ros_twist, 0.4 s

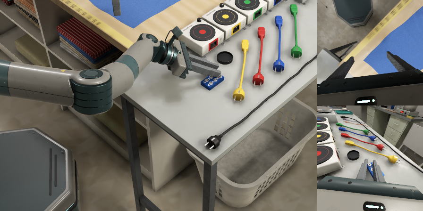R 843 -149 32, 85 2 -53, 2 -100 0, 19. L 550 162 129, 0 0 -100, 0 100 0, 128. Camera 546 -1374 1235, 6 67 -74, 99 -13 -4

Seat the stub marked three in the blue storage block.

right_twist: {linear: {x: -0.002, y: 0.000, z: 0.014}, angular: {x: 0.00, y: 0.00, z: 0.00}}
right_gripper: {position: 0.026}
left_twist: {linear: {x: 0.000, y: 0.000, z: 0.000}, angular: {x: 0.00, y: 0.00, z: 0.00}}
left_gripper: {position: 0.128}
